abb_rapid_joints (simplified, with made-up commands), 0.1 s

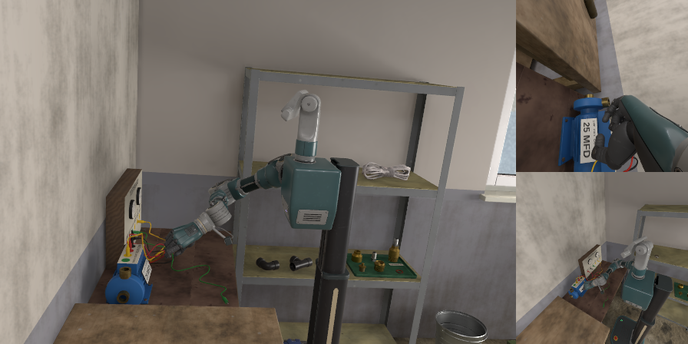R joints 56 32 -82 124 6 -74 29, 497 41 161, 55 -21 -81, 57 80 19, 12, tips 17 28 106, 18 66 107, 6 43 74, -10 40 66, -22 39 59. Torso joints 747. Base. Camera 414 1512 851, -13 -96 -24, -99 11 8
MoveAbsJ [55.6,31.8,-82.1,123.8,6.1,-73.8,29.3], v10, fine, tool0;
g_MoveTo 11.9;
Set_thumb [16.8,28.0,106.2];
Set_index [17.7,66.3,107.4];
Set_middle [5.9,43.5,74.0];
Set_ring [-10.1,40.3,65.8];
Set_little [-21.7,39.4,59.3];
Set_torso [747.0];
Set_base [0.0,0.0,0.0];

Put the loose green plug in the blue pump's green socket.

MoveAbsJ [50.4,32.8,-79.5,129.0,8.9,-77.6,37.9], v300, fine, tool0;
g_MoveTo 12.0;
Set_thumb [16.5,28.6,106.4];
Set_index [17.7,66.0,107.3];
Set_middle [5.8,43.7,73.5];
Set_ring [-10.1,40.4,65.4];
Set_little [-21.5,39.3,59.4];
Set_base [0.0,-0.1,0.0];
